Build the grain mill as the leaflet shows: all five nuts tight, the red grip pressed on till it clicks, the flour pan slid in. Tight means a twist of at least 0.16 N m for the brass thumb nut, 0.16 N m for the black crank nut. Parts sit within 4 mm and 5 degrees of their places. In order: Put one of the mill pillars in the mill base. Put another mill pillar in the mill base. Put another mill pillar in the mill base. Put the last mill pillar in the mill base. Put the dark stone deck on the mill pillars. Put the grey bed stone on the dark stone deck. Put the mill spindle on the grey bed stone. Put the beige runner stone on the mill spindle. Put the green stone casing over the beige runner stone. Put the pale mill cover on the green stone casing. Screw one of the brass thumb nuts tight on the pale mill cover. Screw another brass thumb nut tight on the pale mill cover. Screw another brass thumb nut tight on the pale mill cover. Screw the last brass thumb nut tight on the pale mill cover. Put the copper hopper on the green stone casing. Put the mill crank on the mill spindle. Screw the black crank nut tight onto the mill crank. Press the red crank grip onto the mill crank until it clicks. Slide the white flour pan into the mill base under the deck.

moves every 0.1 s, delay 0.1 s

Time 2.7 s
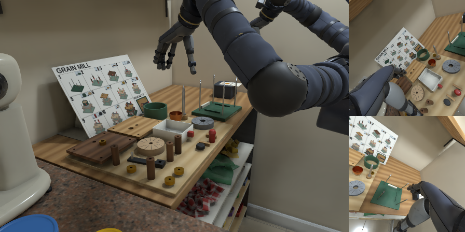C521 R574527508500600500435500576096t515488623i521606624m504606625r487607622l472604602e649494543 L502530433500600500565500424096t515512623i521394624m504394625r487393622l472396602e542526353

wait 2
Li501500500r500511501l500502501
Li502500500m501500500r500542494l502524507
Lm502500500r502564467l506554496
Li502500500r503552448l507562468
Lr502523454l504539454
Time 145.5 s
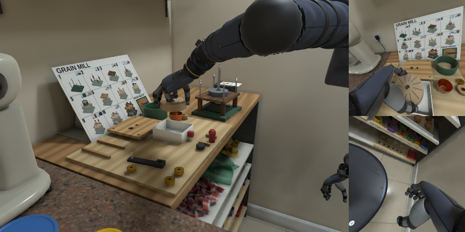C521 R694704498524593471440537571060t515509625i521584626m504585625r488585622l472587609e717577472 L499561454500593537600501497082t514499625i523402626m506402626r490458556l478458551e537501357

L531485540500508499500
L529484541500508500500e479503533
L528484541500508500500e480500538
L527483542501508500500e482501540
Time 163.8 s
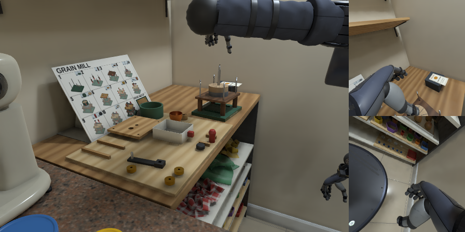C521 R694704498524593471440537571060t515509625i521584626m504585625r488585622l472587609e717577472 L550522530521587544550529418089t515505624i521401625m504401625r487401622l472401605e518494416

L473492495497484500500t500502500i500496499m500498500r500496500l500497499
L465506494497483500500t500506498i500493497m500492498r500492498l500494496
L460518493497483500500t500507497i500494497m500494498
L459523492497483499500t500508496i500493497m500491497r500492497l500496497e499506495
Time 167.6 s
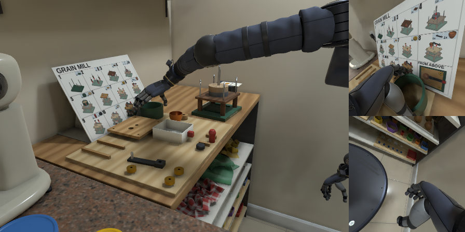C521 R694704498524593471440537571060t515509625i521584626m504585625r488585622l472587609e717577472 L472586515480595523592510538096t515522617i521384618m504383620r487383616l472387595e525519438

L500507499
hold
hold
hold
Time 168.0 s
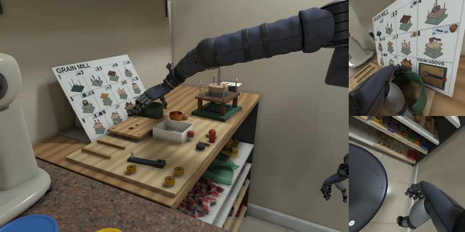C521 R694704498524593471440537571060t515509625i521584626m504585625r488585622l472587609e717577472 L472589514480595523592511538096t515522617i521384618m504383620r487383616l472387595e525521438

L501500501t501496502i500503502m500505503r500504503l500504503
Lt500488506i500510506m500513505r500512506l500510508
L501500501i500511506m500513505r500512505l500511508
Lt500494503i500511505m500511503r500512503l500510506
L500500500t501500500i499502501m500497500r500503501l500502501
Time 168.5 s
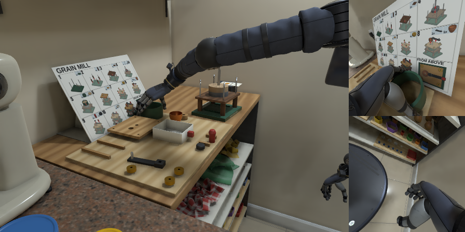C521 R694704498524593471440537571060t515509625i521584626m504585625r488585622l472587609e717577472 L472589515479595523592511538096t514517621i522390622m504393624r487394621l472396603e526521439

Lt501486503i499507502m500500499
Lt501472505i499513503m500503500
Lt501478504i499512503
Lt500484503i499513504m500506501l500500501
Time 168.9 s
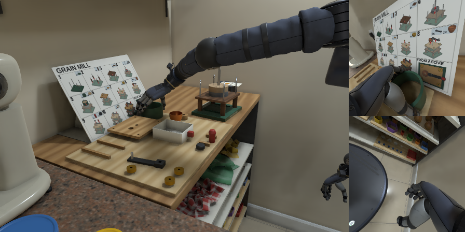C521 R694704498524593471440537571060t515509625i521584626m504585625r488585622l472587609e717577472 L472589515479595523592511538096t515510623i521391622m504393624r487396622l472397603e526521439

Li499515505m500507502r500501500
Lt500484503i499516505m500508502
L499500500t500482503i499517505
L499497500
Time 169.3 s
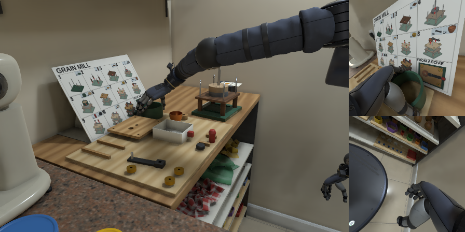C521 R694704498524593471440537571060t515509625i521584626m504585625r488585622l472587609e717577472 L472589515479595523592511538096t515509623i522390622m504393624r487396622l472399604e526521439

L499492500t500479503i499519505m501508501r501504501
L499483500
L500476500t500479502i498520505m502510501r501505501e495486496
L501476500t500477502e496485495
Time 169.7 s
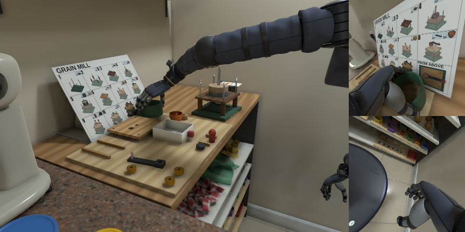C521 R694704498524593471440537571060t515509625i521584626m504585625r488585622l472587609e717577472 L472584515480595523592511538096t515508623i522391623m503392625r487396622l472399604e525519438

L502481500
L501489500t499476502i498521505m502512501r500506501
hold
L499498500t498474502i498523505m502513501
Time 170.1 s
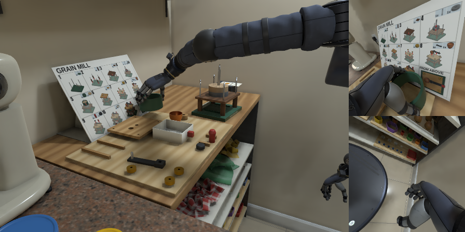C521 R694704498524593471440537571060t515509625i521584626m504585625r488585622l472587609e716577472 L472578515480595523592510538096t516507624i522391623m503392624r487396622l472399604e523515437

hold
L501497500500501500500
L502490500500503500500
L502480500501505501500
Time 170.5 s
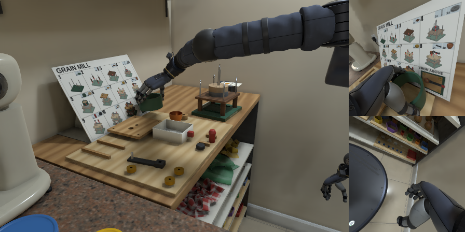C521 R694704498524593471440537571060t515509625i521584626m504585625r488585622l472587609e717577472 L472577515480595524592510537096t516507624i522391623m503392624r487396622l472399604e523515436

L507467503501509501500
L514459506500514501500t497475502r501507501
L523457512500516501500e494478488
L531462516500516501500e496479492
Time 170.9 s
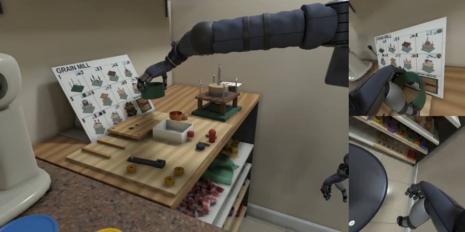C521 R694704498524593471440537571060t515509625i521584626m504585625r488585622l472587609e717577472 L476563517483595527597512521096t515507624i522391623m503392624r487396621l472399604e521509431

Re499500499 L537467519501516501500
L541471518501517501500
L543474516501517501500
L544476513501517501500
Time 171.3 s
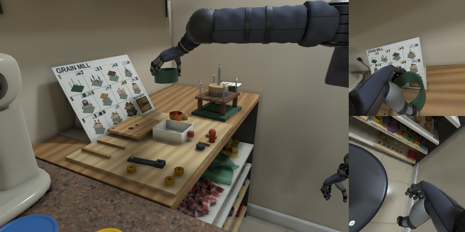C521 R694704498524593471440537571060t515509625i521584626m504585625r488585622l472587609e717577471 L493549525488594532599514497096t515507624i522391623m503392624r487396621l472399604e520501428

L545475511501517501500
L546476509501516501500t497475502i497523505m503513501
L547477508502516501500
L548477506502517501500e500489498
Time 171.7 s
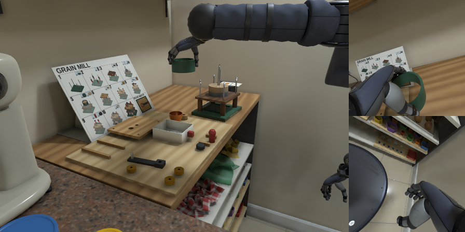C521 R694704498524593471440537571060t515509625i521584626m504585625r488585622l472587609e716577472 L513539530495593536595516473096t514507624i522391623m503392624r487396621l472399604e520499427

L547477503501516500500e501488501
L547476502501516500500e501489501
L548478500501516500500e501490501
L546481498502515501500e501491501
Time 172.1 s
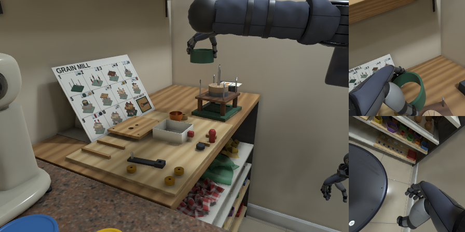C521 R694704498524593471440537571060t515509625i521584626m504585625r488585622l472587609e716577472 L534529532503592538585518451096t514507624i522391623m503392624r487396621l472399604e520494427

L539493498502515501500t499476502i497523505r501508502e500497499
L530506498501515500500
L516515498501512499500
L505516499501507500500
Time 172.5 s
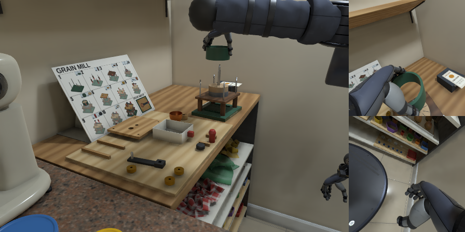C521 R694704498524593471440537571060t515509625i521584626m504585625r488585622l472587609e717577471 L550528531511592539572520434096t514507624i522391623m503392624r487396622l472399604e520493427

L501510500500503500500
L501503500
hold
hold
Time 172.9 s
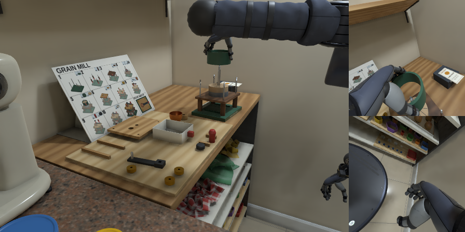C521 R694704498524593471440537571060t515509625i521584626m504585625r488585622l472587609e717577471 L550532531512591538569520431096t514507624i522391623m503392624r487396622l472399604e519496426

L500507499
L500517499
L500524499
L500526500
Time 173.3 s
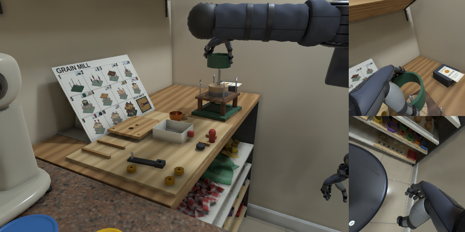C521 R694704498524593471440537571060t515509625i521584626m504585625r488585622l472587609e717577471 L550537531513591538569520431096t514507624i522391623m503392624r487396622l472399604e519498426

L500528500t499477502i496524505m504514501e500513500
L501528499e500514499
L501527499501500501500e501513501
L501526499
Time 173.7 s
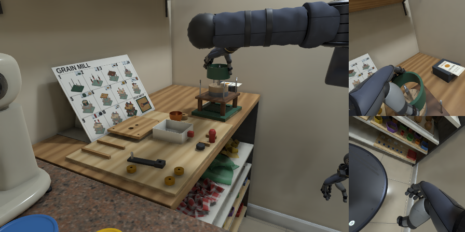C521 R694704498524593471440537571060t515509625i521584626m504585625r488585622l472587609e716577472 L551550531512591539569520431096t514507624i521391623m504392624r487396622l472399604e519505426

L501520499
L500514500
L500509500
L500508499
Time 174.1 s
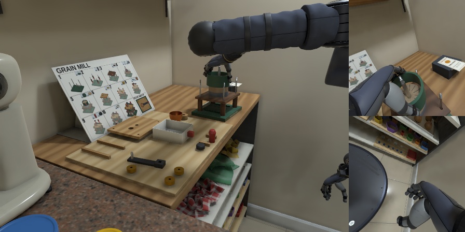C521 R694704498524593471440537571060t515509625i521584626m504585625r488585622l472587609e717577471 L551557531512591539569521431096t515508624i521391623m504392624r487396622l472399604e520509426

L500509499
hold
hold
Lt495477502r501508502
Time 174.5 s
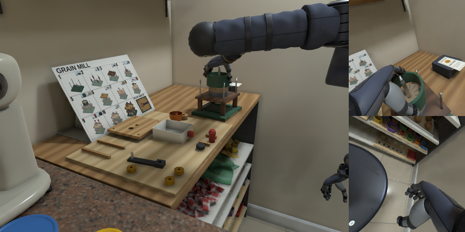C521 R694704498524593472440537571060t515509625i521584626m504585625r488585622l472587609e716577472 L550558531512591539569520431096t517508624i521391623m504392624r487397622l472399604e520510426

L501507499
L501504500
L500502500
L500501499
Lt494477502r502507502
L500502498
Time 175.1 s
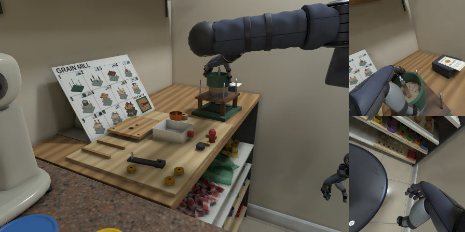C521 R694704498524593471440537571060t515509625i521584626m504585625r488585622l472587609e717577471 L550557531512591539569520431096t516508624i521391623m504392624r487397622l472399604e520510426

hold
L501502498
L502502499
L502502500
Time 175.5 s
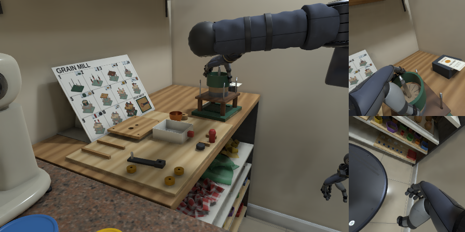C521 R694704498524593471440537571060t515509625i521584626m504585625r488585622l472587609e717577471 L550557531512591539569520431096t516508624i521391623m504392624r487397623l472399604e520510426

hold
L501502501
L500502501
hold
L499502500
L498502500
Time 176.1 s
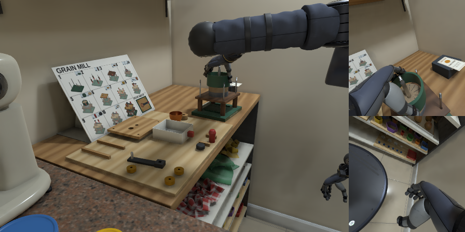C521 R694704498524593472440537571060t515509625i521584626m504585625r488585622l472587609e717577471 L551557531512591539569520431096t515508623i521392623m504392624r487396623l472399604e520510426

L498502499
L499505499
L500507499
L501507499
hold
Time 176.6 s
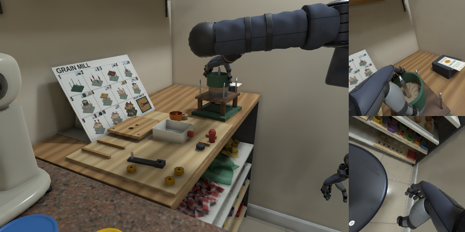C521 R694704498524593471440537571060t515509625i521584626m504585625r488585622l472587609e717577471 L551557531512591539569520431096t515509623i521392623m504392625r487397623l472399604e520510426

hold
L500504499
L500501498
L501501498
L502501498
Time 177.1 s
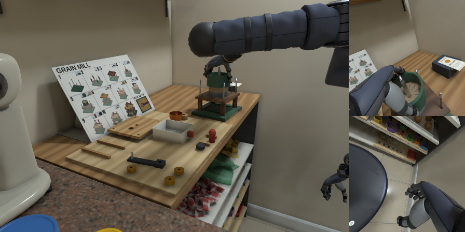C521 R694704498524593471440537571060t515509625i521584626m504585625r488585622l472587609e717577471 L551557531512591539569520431096t515508623i521392623m504392625r487397623l472399604e520510426

L502501499
L502501501
L500500503
L499499503
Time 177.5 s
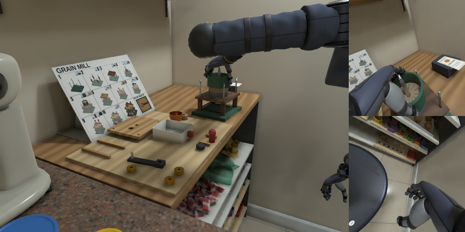C521 R694704498524593471440537571060t515509625i521584626m504585625r488585622l472587609e717577471 L551558531512591539569520431096t513508623i521392623m504392625r487396623l472399604e520511426

L498498501
L497498500e499496498
L497498499e499495498
L498499498
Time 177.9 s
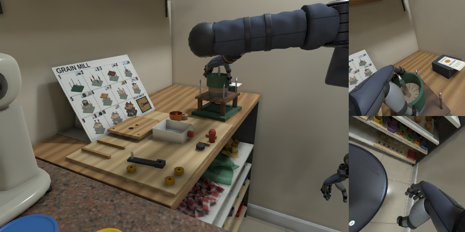C521 R694704498524593471440537571060t515509625i521584626m504585625r488585622l472587609e717577471 L550558531512591539569520431096t513509623i521392623m505393625r487397623l472399604e520510426

L499499497t499476502i498522504r501506501
L501499497
L502499498
L502500500t499476502m501514501
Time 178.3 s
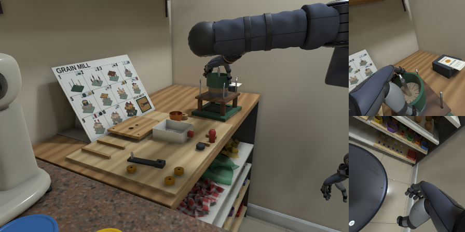C521 R694704498524593471440537571060t515509625i521584626m504585625r488585622l472587609e717577472 L550558530512591539569521431096t513508623i522392623m505392625r487396623l472399604e520510425

L502502501
L500504502
hold
Lt500476502m502514502
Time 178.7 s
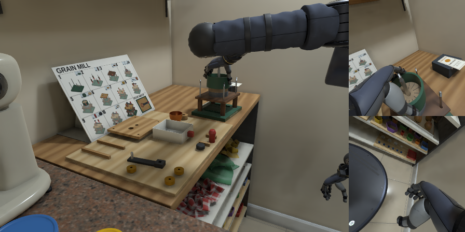C521 R694704498524593471440537571060t515509625i521584626m504585625r488585622l472587609e717577472 L551559531512591539569521431096t514508623i522392623m504392624r487396623l472399604e520510426

hold
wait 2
L500509499
L500518499
L501520499
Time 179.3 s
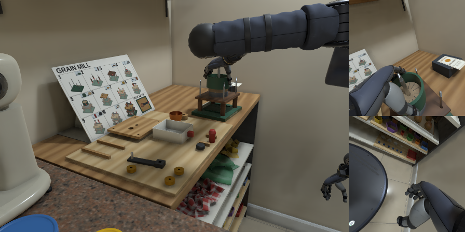C521 R694704498524593471440537571060t515509625i521584626m504585625r488585622l472587609e716577472 L550561531512591539569521431096t515508623i522392623m505392625r487396623l472399604e520511426

L500516500
L500520500499500500500
L501521500
Lt498469502i499520505m499510501r500502500
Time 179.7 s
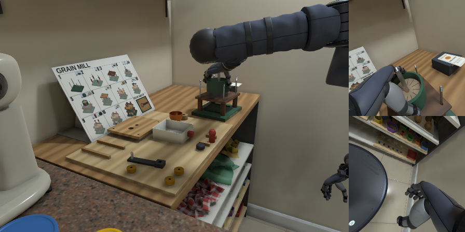C521 R694704498524593472440537571060t515509625i521584626m504585625r488585622l472587609e716577472 L550565531512591540569521431096t518508624i522391622m505392625r488396623l472399604e520515426

hold
L501508500
Lt499469502m501511501r501505501
hold
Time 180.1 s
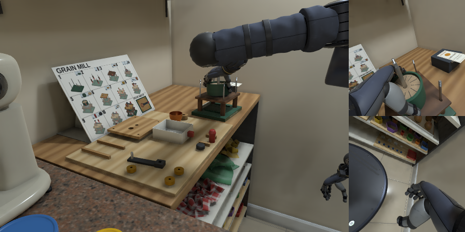C521 R694704498524593471440537571060t515509625i521584626m504585625r488585622l472587609e717577472 L551569531512591539569521431096t518508624i522390622m503391625r487395622l472399604e521517426

L499500500e499494501
L499498501t501470502i498521505e499495501
L499498500e500499500
Le500499500
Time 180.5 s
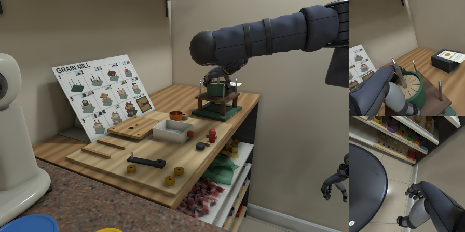C521 R694704498524593471440537571060t515509625i521584626m504585625r488585622l472587609e717577471 L551569531512591539569521431096t518508624i522390622m504391624r487395622l472399604e521516426

L499499499
L500499499
L501499499
L502499500
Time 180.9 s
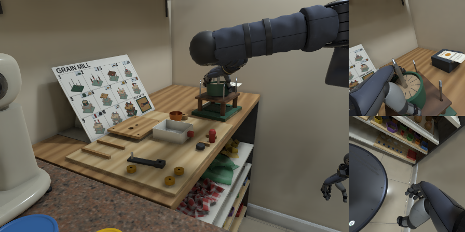C521 R694704498524593471440537571060t515509625i521584626m504585625r488585622l472587609e717577471 L551569531512591539569520431096t519508624i522390622m504391624r487396622l472399604e521516426

hold
L501499501
hold
L500499502
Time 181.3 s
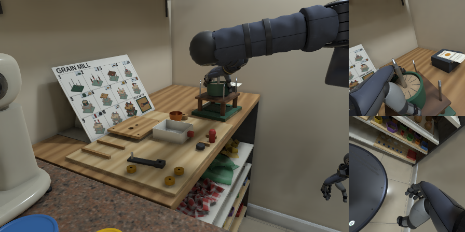C521 R694704498524593471440537571060t515509625i521584626m504585625r488585622l472587609e717577472 L551569531512591539569520431096t519508624i522390622m504391624r487396622l472399604e521516426

L499499501
L498499500
L498499499
hold
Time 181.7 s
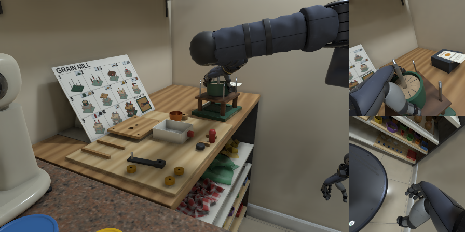C521 R694704498524593471440537571060t515509625i521584626m504585625r488585622l472587609e716577472 L551569531512591539569520431096t519508624i522390622m504391624r487396622l472399604e521516426

L500501499
L501502500
Li497521505m502511501r501505501
hold
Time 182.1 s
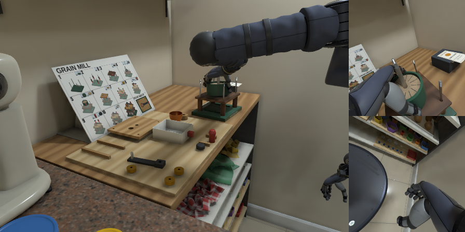C521 R694704498524593471440537571060t515509625i521584626m504585625r488585622l472587609e716577472 L551569531512591539569521431096t519508624i522390622m504391624r487396622l472399604e521516426

hold
L500500500
L499498500
hold
L498498499
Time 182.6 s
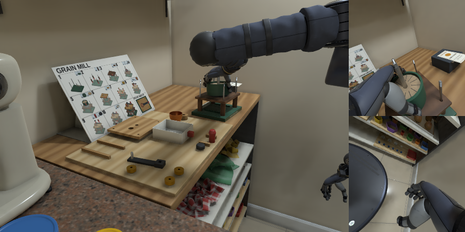C521 R694704498524593471440537571060t515509625i521584626m504585625r488585622l472587609e716577472 L550569531512591539569521431096t519508624i521390622m504391624r487396622l472399604e521516426

L499499498
L500499498t497470502r501505501
L502499499
L503499500
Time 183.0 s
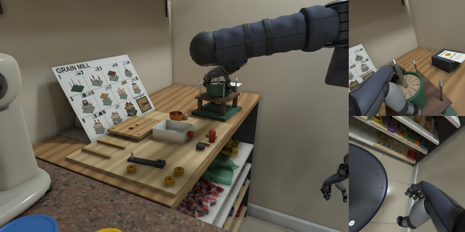C521 R694704498524593471440537571060t515509625i521584626m504585625r488585622l472587609e717577472 L550569530512591539569520431096t520508624i521390622m504391624r487396622l472399604e521516426

L503499501
L502499502
L500499502
L499499502
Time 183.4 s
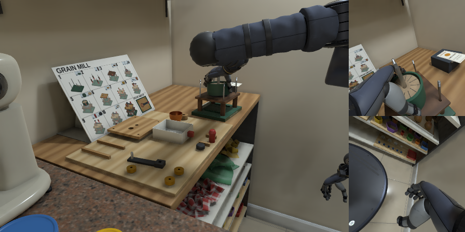C521 R694704498524593471440537571060t515509625i521584626m504585625r488585622l472587609e716577472 L551569531512591539569520431096t519508624i521390622m504391624r487396622l472399604e521516427

L498499501
L497499500
L497499499
L498499499
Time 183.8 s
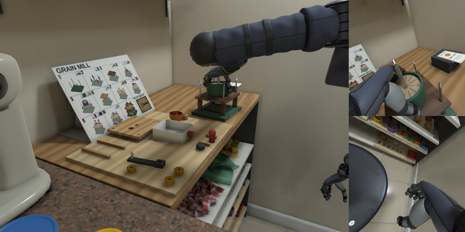C521 R694704498524593471440537571060t515509625i521584626m504585625r488585622l472587609e716577472 L551569531512591539569520431096t519508624i521390622m504391624r486396622l472399604e521516426

L499501499
L501502499
hold
hold
L500500501
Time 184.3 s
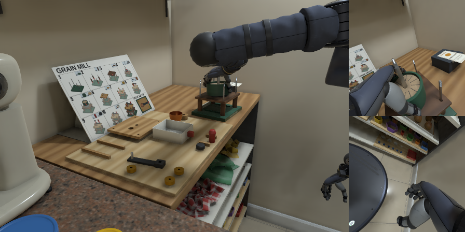C521 R694704498524593471440537571060t515509625i521584626m504585625r488585622l472587609e716577472 L551569531512591539569521431096t519508624i521390622m504391624r486396622l472399604e521517426

L499499501
L499498500
L498499499
L499499498
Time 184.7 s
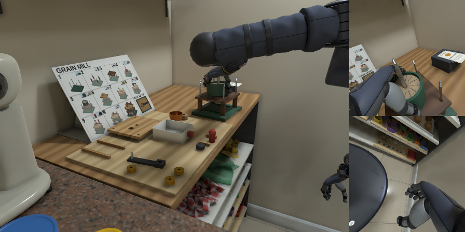C521 R694704498524593471440537571060t515509625i521584626m504585625r488585622l472587609e716577472 L550569531512591539569521431096t519508624i521390622m504391624r486396622l472399604e521517426

L500499497
L502499498
L503499500
L503499501
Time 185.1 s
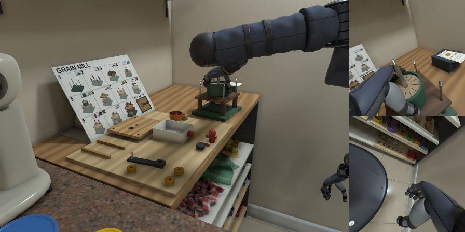C521 R694704498524593471440537571060t515509625i521584626m504585625r488585622l472587609e716577472 L551569530512591539569521431096t519508624i521390622m504391624r486396622l472399604e521517426

L502499502e500496504
L501499503
L499499503
L498499501
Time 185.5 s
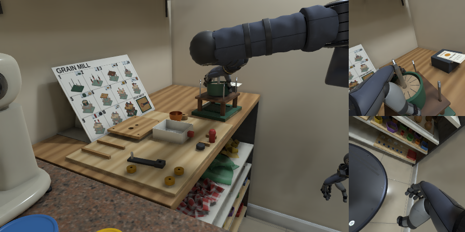C521 R694704498524593471440537571060t515509625i521584626m504585625r488585622l472587609e717577472 L551569531512591539569520431096t518508624i521390622m504391624r486396622l472399604e521516427

L497499500
L497499499
L498500498
L499501498
